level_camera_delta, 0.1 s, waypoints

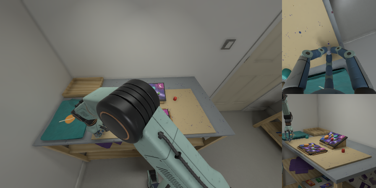R -269 631 238, 0 100 0, -77 0 -63, 12, tips 0 -14 147, 11 7 147, -13 8 147. Base. Camera 678, 0 74 68, 100 0 0

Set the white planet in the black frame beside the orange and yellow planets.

R564468527500476500488t500504498i495497497m504497498 B500500500
